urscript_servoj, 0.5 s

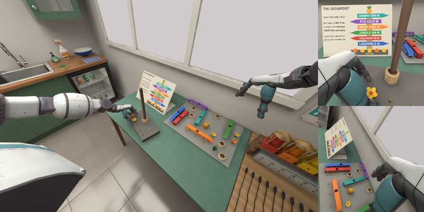R joints 78 59 -50 121 69 -81 30, 623 -213 435, 0 -1 -100, 91 42 0, 119, tips 21 -14 152, 30 130 154, 6 130 155. L joints 71 78 -95 95 129 -17 -18, 593 445 76, -3 -50 -87, -100 8 -1, 32, tips 21 -22 153, 22 -93 155, 9 -55 86. Torso joints 547. Base. Head 22 43. Camera 134 31 752, 68 27 -68, 37 -93 0
servoj([1.3528, 1.0262, -0.8712, 2.1170, 1.2112, -1.4131, 0.5298]) # right
rq_move(0) # right
set_thumb([0.021, -0.014, 0.152]) # right
set_index([0.030, 0.130, 0.154]) # right
set_middle([0.006, 0.130, 0.155]) # right
servoj([1.2399, 1.3680, -1.6522, 1.6561, 2.2596, -0.2938, -0.3126]) # left
rq_move(187) # left
set_thumb([0.021, -0.022, 0.153]) # left
set_index([0.022, -0.093, 0.155]) # left
set_middle([0.009, -0.055, 0.086]) # left
set_torso([0.547])
set_base([0.000, 0.000, 0.0000])
set_head([0.3842, 0.7493])

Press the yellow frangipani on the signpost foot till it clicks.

servoj([1.3519, 1.0251, -0.8722, 2.1142, 1.2108, -1.4124, 0.5283]) # right
servoj([1.1924, 1.4249, -1.6348, 1.7204, 2.2797, -0.2695, -0.3485]) # left
rq_move(189) # left
set_index([0.022, -0.094, 0.155]) # left
set_middle([0.009, -0.055, 0.092]) # left
set_base([0.000, 0.000, -0.0002])
